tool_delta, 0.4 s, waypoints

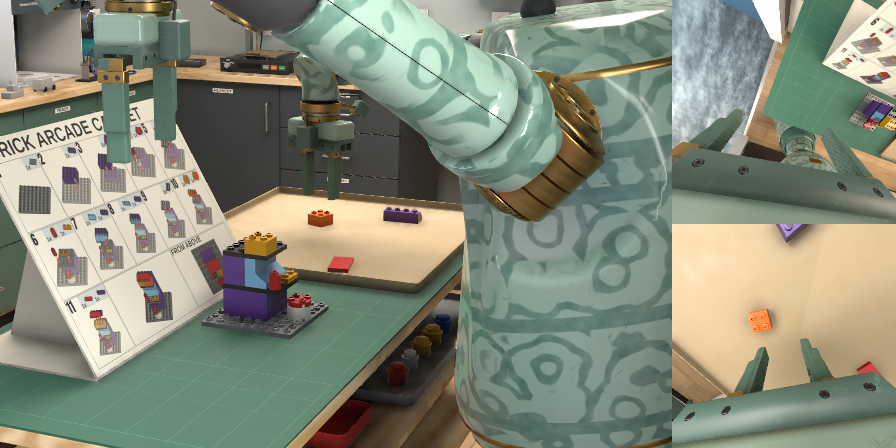R -21 423 1859, 1 100 -1, 76 -1 -65, 45. L -183 193 1063, 0 100 0, 20 0 98, 110. Base. Camera 499, 0 25 97, 100 -1 0

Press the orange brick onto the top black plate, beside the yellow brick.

R532471524501500503500 L500500500500500500500 B500500500
